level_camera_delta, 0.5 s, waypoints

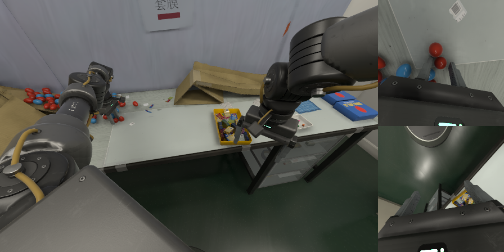R 197 353 274, 0 100 0, -83 0 56, 110. L -428 580 655, 0 100 0, -15 0 -99, 40. Camera 595, 0 69 72, 100 0 0

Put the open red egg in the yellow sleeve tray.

R500500500 L500504500500500500493
